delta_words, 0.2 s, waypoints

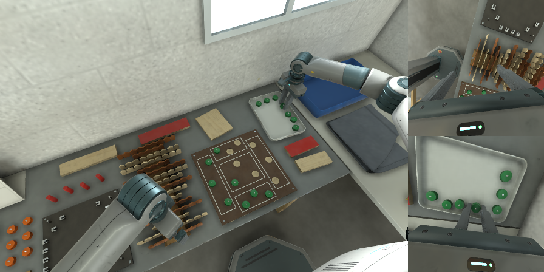R 381 850 714, 0 100 0, -38 0 92, 28. L -127 662 118, 0 100 0, -76 0 65, 128. Base. Camera 880, -2 85 53, 100 3 0

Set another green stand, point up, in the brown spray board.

R left 10 up 30 near 20 tipaway 0 close 11 L right 0 B500500500
